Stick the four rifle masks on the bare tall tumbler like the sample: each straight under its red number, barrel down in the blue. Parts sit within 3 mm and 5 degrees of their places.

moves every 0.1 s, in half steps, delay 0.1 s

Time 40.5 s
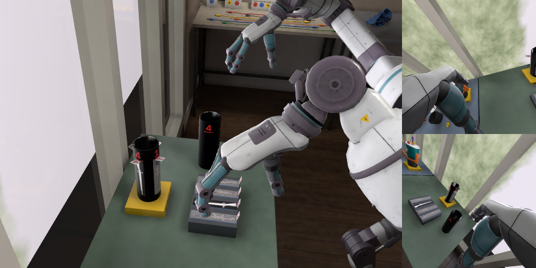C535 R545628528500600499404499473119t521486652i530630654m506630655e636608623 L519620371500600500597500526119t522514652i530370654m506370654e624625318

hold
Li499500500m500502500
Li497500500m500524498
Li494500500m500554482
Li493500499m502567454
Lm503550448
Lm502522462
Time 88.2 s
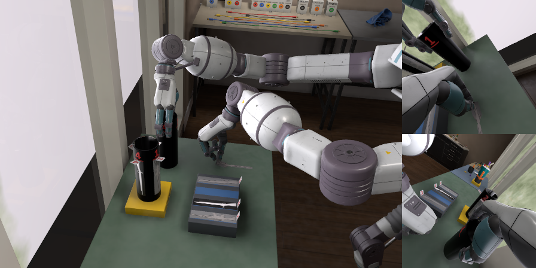C535 R475673505500600500486500401066t522514653i530599655m506601655e573652570 L517705505519598494597482514000t521452653i525436654m509445578e583637407

L498492501
hold
L496492500
L496490500
L496490500
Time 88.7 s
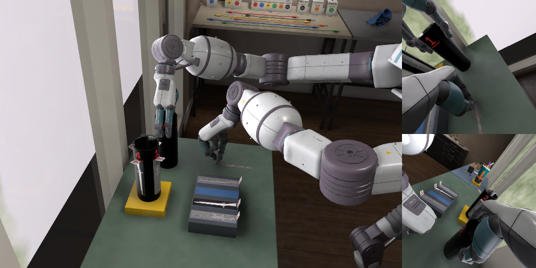C535 R475673505500600500486500401066t522514653i530599655m506601655e573652570 L517705505519598494597482514000t521452653i525437654m509445578e583637407

L496488500
hold
L494488502
L494486502
Lt504482494i502510496
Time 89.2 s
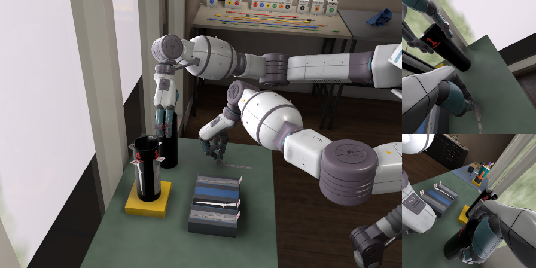C535 R475673505500600500486500401066t522514653i530599655m506601655e573652570 L517704505519598494597482514000t521453654i526437654m509445578e583637407

L494484502
L494484502
L494484502i501508497
L494482502
L498488501500500500500t504484495i500507498
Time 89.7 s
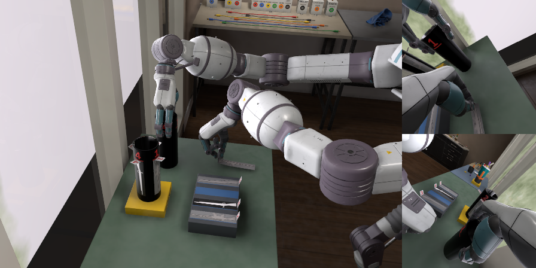C535 R475673505500600500486500401066t522514653i530599655m506601655e573652570 L517702505519598494597482514000t521452653i526438654m509445578e583636407

L500492500t504490497i500503499m500499500e499488498
L499486498t504492497i500502499
L499482498t504492498
L500486500
L500490500t504493498i501505499
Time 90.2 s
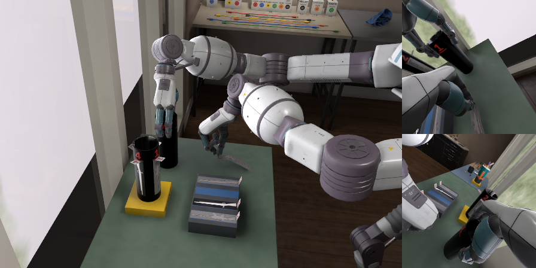C535 R475673505500600500486500401066t522514653i530599655m506601655e573652570 L517698505519598494597482514000t521451653i525435654m509444578e583633406

hold
L498498501
L498500501
hold
L499500498
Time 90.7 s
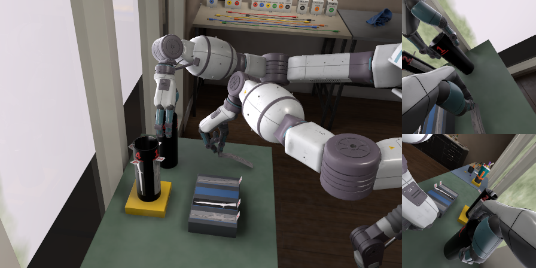C535 R475673505500600500486500401066t522514653i530599655m506601655e573652570 L517696505519598494597482514000t522451653i525435655m509444578e583632406

L495496489502500506500
L489488476501500513500
L482474457503500527500
L475460442505500537500
L465448434507502548500t503492498i501506498e510472408
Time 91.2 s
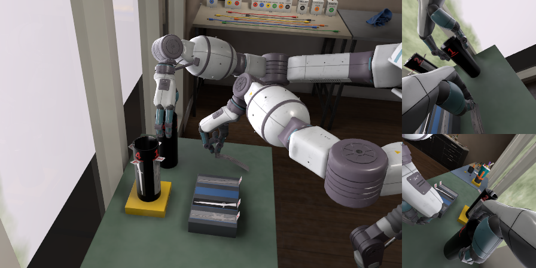C535 R475673505500600500486500401066t522514653i530599655m506601655e573652570 L514692498505600495599496514000t522451653i525435655m509444578e583631399

L462442437508502557500t503491497i501507497e514474410
L465442449508500564500t503489497i501509497e517488423
L469452463510500567500t503487496i501510496e515504443
L479468478509500570500t504486495i502512495e513522461
L487484487510500572500t504485495i502513495e510542479
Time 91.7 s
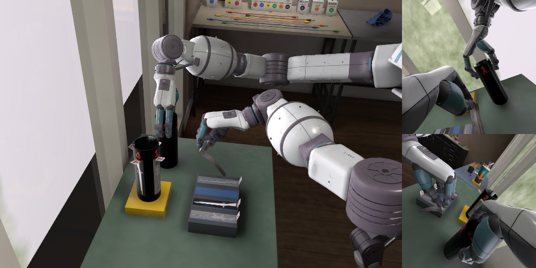C535 R475673505500600500486500401066t522514653i530599655m506601655e573652570 L503677485452588502587547515000t521451653i525435655m509444578e587626379

L494498499510500575500e507558500
L502508506510500575500
L506516513509500570500e503570534
L506520513509500563500e500560545
L506518513507500548500
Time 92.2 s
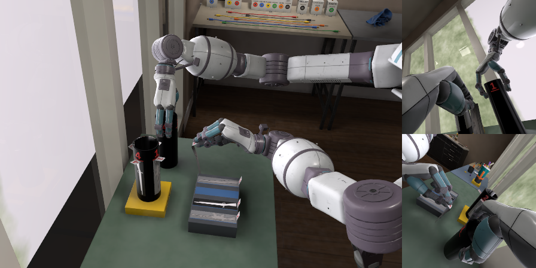C535 R475673505500600500486500401066t522514653i530599655m506601655e573652570 L502675485409542508542588520000t522450653i525435655m509444578e589640379

L504516509503500531500
L502508506502500515500t504488496i502511496
Rt499520498i499488498 Lt504490496i502510496
Lt503494498i501505498
hold
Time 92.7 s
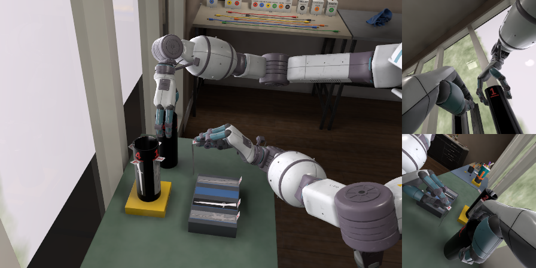C535 R475673505500600500486500401066t522514653i530599655m506601655e573652570 L502676487403523509525594523000t522451653i525435655m509444578e589648385

hold
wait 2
L497500507499498503500
L494498516499496506500e502522518
L490498533498494508500e504540536
L489496545498492511500e503542553
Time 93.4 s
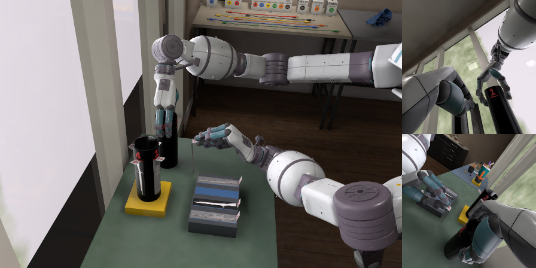C535 R475673505500600500486500401066t522514653i530599654m506601655e573652570 L502675488403522508523595523000t522451653i525434655m509444578e589649387

L485494557498490515500i501507498e507550567
L482494561496490517500i501506498e512562575
L480498553497492514500i501507498e517562567
L475496539498494511500t503491497i501508497e516548554
L476498522t503490497i501509497e513534535
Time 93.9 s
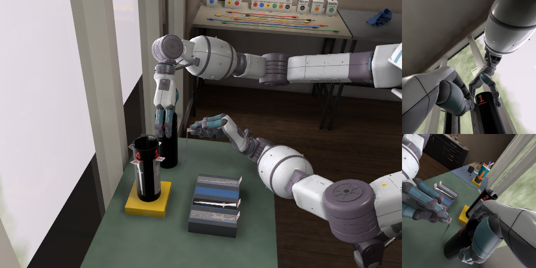C535 R475673505500600500486500401066t522514653i530599654m506601655e573652570 L498674501401510499510597521000t522451653i525435655m509444578e591663403

L479502511499500503500t503488497i501511496e510522520
L482500505t503487496i502512496e508518512
L489502502t503492497i501508497e508516505
L494502499t503494498i501505498e504510500
hold
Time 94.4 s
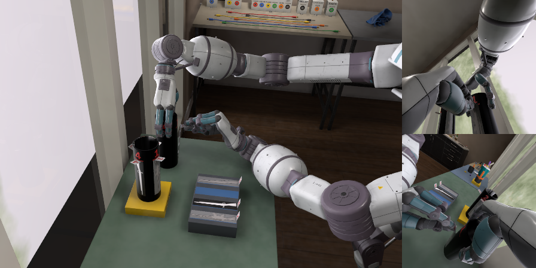C535 R475673505500600500486500401066t522514653i530599654m506601655e573652570 L493673504400507497507598521000t522451653i525435655m509444578e594670409

hold
hold
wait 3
L496500500e503508501
L493500500e507514500
L493502500e509516499
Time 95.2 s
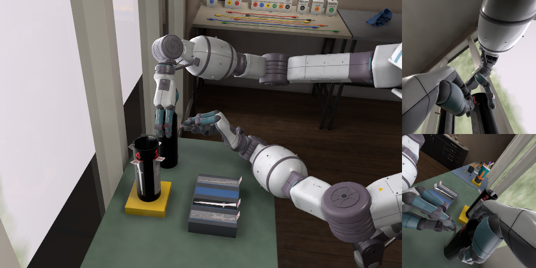C535 R475673505500600500486500401066t522514653i530599654m506601655e573652570 L492673504400507498507598521000t522451653i525434655m509444578e594671409

L493502500497502499500e508514497
L491500501e509516499
L491500501e508516502
L492502503e508518505
L493500500502500499500e507516503
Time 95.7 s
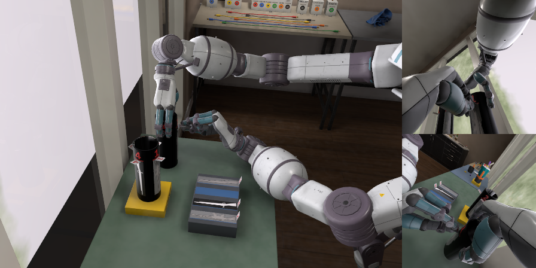C535 R475673505500600500486500401066t522514653i530598654m506601655e573652570 L490673504400508498507598520000t522451653i525434655m509444578e597675409

L493502500501500497500e506508501
L494500502
L496502500499500498500
L496502500
L494502499501500497500
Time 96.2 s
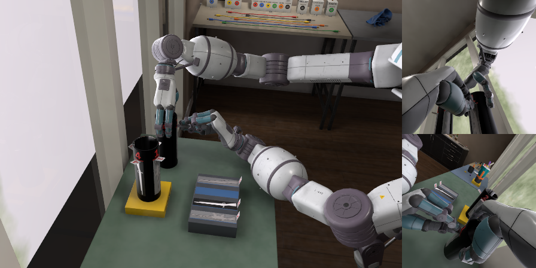C535 R475673505500600500486500401066t521514653i530598654m506601655e573652570 L489673504400509498509598520000t522450653i525434655m509444578e598677409

Li501509497
L496502500t502492498i501510497
Lt503490497i502512496
Lt503489496i502513495
Lt503487496i502514495
Li503515494
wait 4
L496502500499500498500
hold
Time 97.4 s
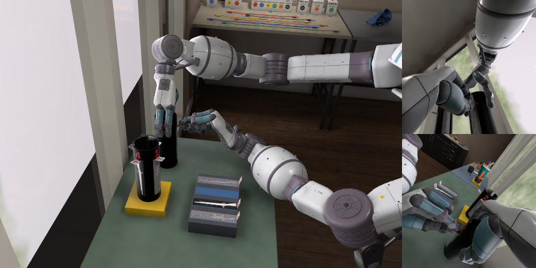C535 R475673505500600500486500401066t521514653i530598654m505601655e573652570 L489673505401511498510597520000t522450653i526435655m509444578e598677409

L497502499500500496500
L497502499500500496500
L497502499500500496500
L497502499500500496500
L498502501500500496500
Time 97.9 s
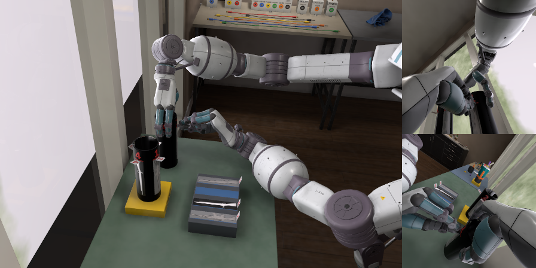C535 R475673505500600500486500401066t521514653i530598654m505601655e573652570 L489673504401514498513597520000t522450653i526435655m509444578e598677408

L498502501500500496500
hold
hold
Rt502520498i499489499
hold
hold
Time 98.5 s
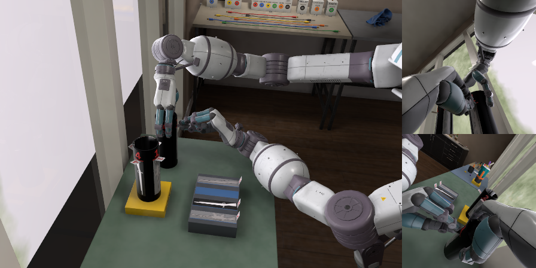C535 R475673505500600500486500401066t521513653i530598654m505601655e573652570 L489673504401516498515597520000t522450653i526435655m509444578e598677408

L496502500
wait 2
L497502499500502500500
hold
L497502499500504500500
L497502499500506500500
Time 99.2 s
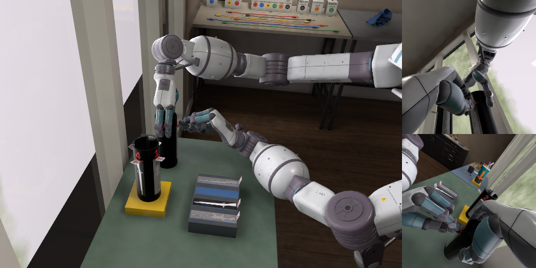C535 R475673505500600500486500401066t522513653i530599654m505601654e573652570 L489673504401516500515597520000t522450653i526435655m509444578e598677407

L496502498500508500500
L496502498500508500500
L498502497500506500500
L496502498500506500500
L497502499500506500500
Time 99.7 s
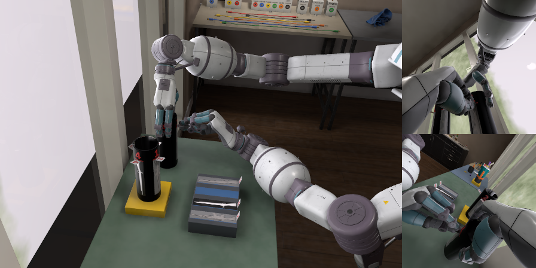C535 R475673505500600500486500401066t522514653i529599654m505601654e573652570 L489673504401515505516597519000t522450653i526435655m509444578e598676404

Lt503488496i501513495
L497502499t503487495i501515494
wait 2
Rt499520498 Li503514494
Lt503489496i502512495
Lt503487496i502513495
Lt503492498i501509497
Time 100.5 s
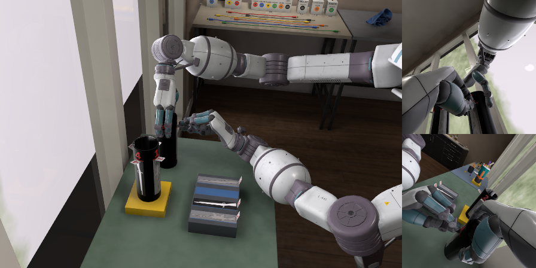C535 R475673505500600500486500401066t522514653i529599655m505601655e573652570 L489673504401515507516597518000t522451653i525435655m509444578e598676402

Lt502495499i501506498
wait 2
Lt501497499i500503499
Lt500499500i500501500
Lt500501500i500499500
hold
Lt500501500i500499500
Lt500501500i500499500
Lt500505500i499495500m500500501
Lt500509500i498489500m500501506
Lt500511500i498488500m500500507
Li499491500m500500507
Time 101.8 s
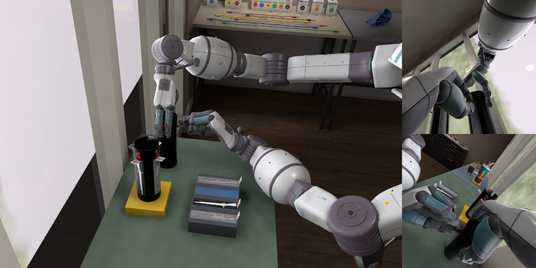C535 R475673505500600500486500401066t522514653i529599655m505601655e573652570 L489673504401515507516597518003t521458653i524426655m509444582e598676402

Lm500503506
Lm500502506
Li500499500
Lm499500503
Lm499499502
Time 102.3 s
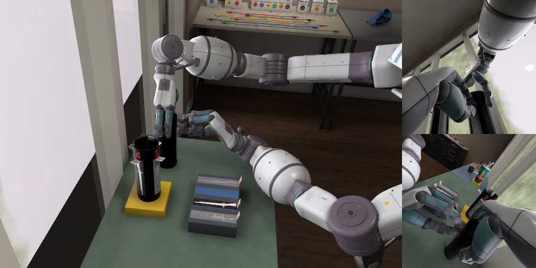C535 R475673505500600500486500401066t522514653i529599655m505601655e573652570 L489673504401515507516597518011t521464653i523419655m509446591e598676402

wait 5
L500500500
Rt498520498i501488499 L504500500
L509500499
L513502499
L519502497e501500487
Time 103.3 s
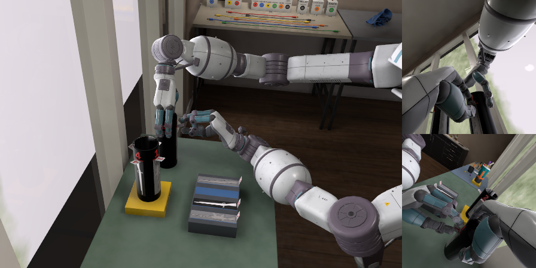C535 R475673505500600500486500401066t521514653i531599655m505601655e573652570 L490673504401515508516597518012t521465653i523419655m508446592e598676402

L525500498
L525498498
L523502499
L518502498
L512502500
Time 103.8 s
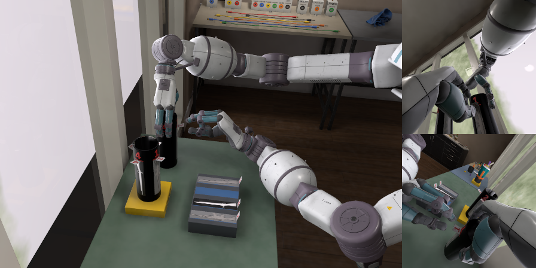C535 R475673505500600500486500401066t521514653i531598655m506601655e573652570 L496673503401515508517597518012t521465653i523419655m508446592e599677398

L504500500
hold
hold
Rt500520498i499489498
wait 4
L498502501500498500500
L498502504502494499500
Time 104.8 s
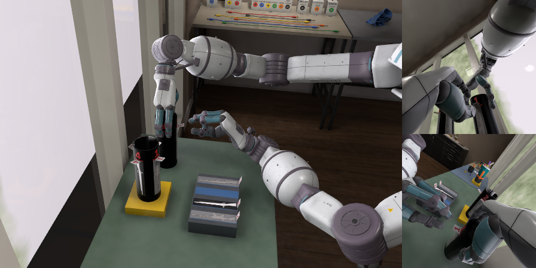C535 R475673505500600500486500401066t521514653i531598654m506601654e573652570 L498673503401515507516597518012t521465653i523419655m508446592e599678398

L494502506502490499500
L491500508502486499500
L488500508503484501500e498502544
L488502508503484501500e498500544
L486504504500488500500
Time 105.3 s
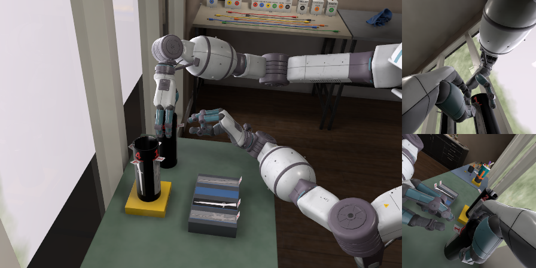C535 R475673505500600500486500401066t521514653i531598654m506601654e573652570 L496673504401516498515596522012t521465653i523419655m508446592e599679405

Rt501520498i499489499 L483502504500494500500
L481502500
L481500500
L481502500
L483500499
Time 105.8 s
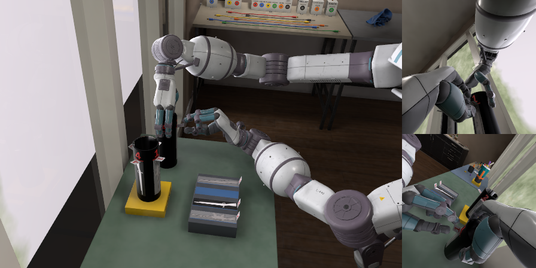C535 R475673505500600500486500401066t521514653i530599654m506601654e573652570 L492673505401515493513596523012t521465653i523419655m508446592e599679411

L487502499
L491500501
hold
L497500499
hold
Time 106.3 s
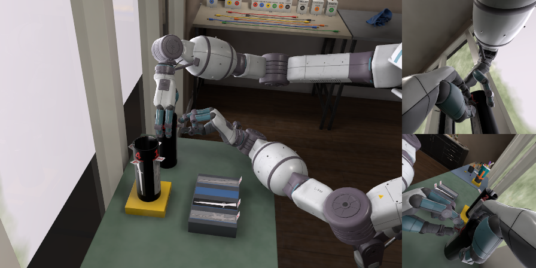C535 R475673505500600500486500401066t521514653i530599654m506601654e573652570 L489673505401515493513596523012t521465653i523419655m508446592e598678412

hold
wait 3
Lt500496500i500503500
Lt500495500i500505500
Lt500495500
Lt500495500i501505500
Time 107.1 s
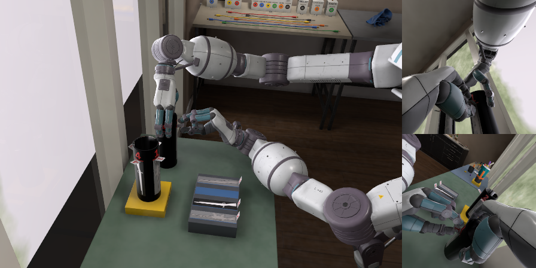C535 R475673505500600500486500401066t521514653i530599654m506601654e573652570 L489673504401515493513596523008t522462653i523421655m508446592e598678412

Lt500495500i501505500
Lt500495500i501505500
Lt499495500i500505500
Lt499495500i500505500
Rt502520499 Lt500495500i501505500
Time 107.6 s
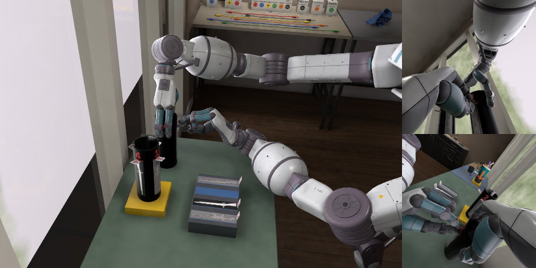C535 R475673505500600500486500401066t521514653i530599654m506601654e573652570 L489673504401515493513596523000t522455653i524429655m508445592e598678412

Lt500495500i500505500
Lt501496498i501504498
Lt501490496i501509496m501500496
Lt502485494i503514494
Lm500500496
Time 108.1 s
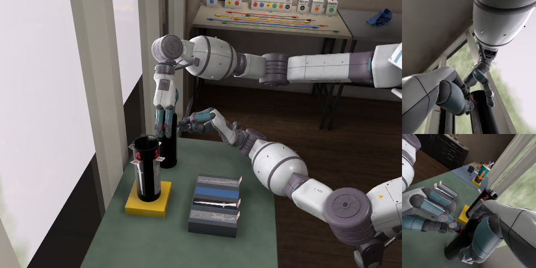C535 R475673505500600500486500401066t522514654i530599654m506601654e573652570 L489673504401515493513596523000t521451653i525434654m508445592e598678412

Lm500500496
Lt502489496i501510496m500500496
Lt501493498i500505498m500500496
Lm500500496
Lm500500496
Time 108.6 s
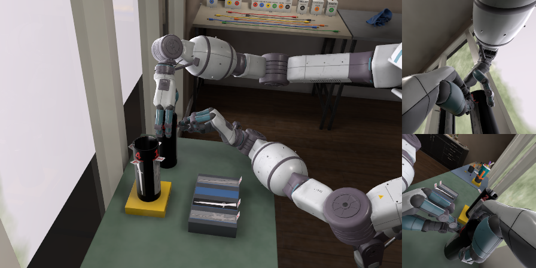C535 R475673505500600500486500401066t522514654i530599654m506601654e573652570 L489673504401515493513596523000t521450653i525435654m509445585e598678412

Lm500500496
hold
Lm500499497
hold
hold
hold
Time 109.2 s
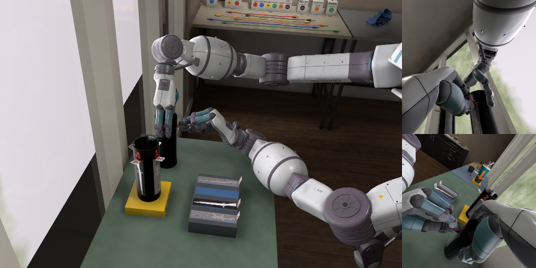C535 R475673505500600500486500401066t522514654i530599654m506601654e573652570 L489673504401515493513596523000t521451653i525434654m509444578e598678412

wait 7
Rt500520498 L501502502
L503502501
L503502501
L504504500
hold
L504504500
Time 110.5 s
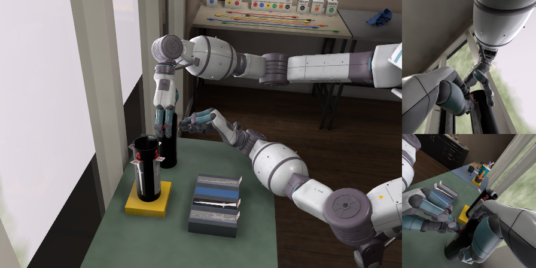C535 R475673505500600500486500401066t522514654i530599654m506601654e573652570 L490674504401515493513596523000t521450653i525434654m509444578e599679412

hold
L504504500
L504502500
L504502500
L504502500
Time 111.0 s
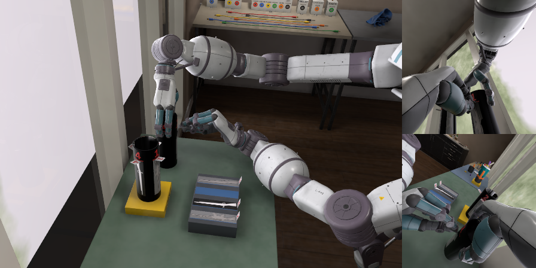C535 R475673505500600500486500401066t522514654i530599654m506601654e573652570 L491674504401515493513596523000t521450653i525434654m509444578e599679411

L504502500
hold
L503500501
Lt502492497
Lt502490497i501509497
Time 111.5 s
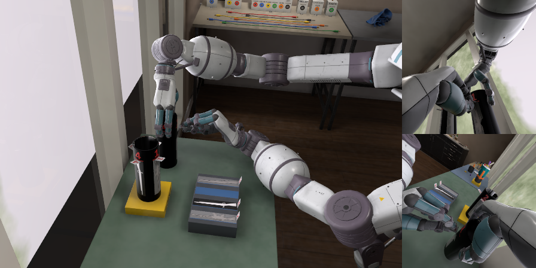C535 R475673505500600500486500401066t522514654i530599654m506601654e573652570 L492674504401515493513596523000t521450653i525434654m509444578e599680411

L502500499t503488496i502511496
Lt503486495i502512495
Lt503484494i502513495
Lt503482493i502515494
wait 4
L503500501
L504500500
L504502500
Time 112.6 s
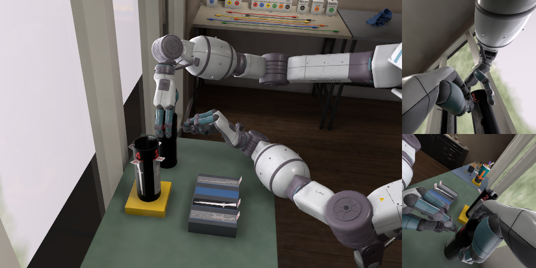C535 R475673505500600500486500401066t522514654i530599654m506601654e573652570 L492675504401515493513596523000t521450653i525435654m509444578e599680411

L504502500e497496499
hold
L504500500
L506502501t503486495i502512495
L503504501t502492498i501507498
